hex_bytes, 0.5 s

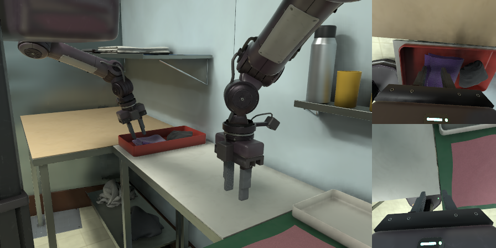R 111 295 598, 0 100 0, 48 0 -88, 42. L -200 333 1196, 25 96 14, 81 -29 51, 35. Base. Camera 388, 0 24 97, 100 0 0

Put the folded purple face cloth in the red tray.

8008008008008008009E6864816911A237FE7FFAD4800800800
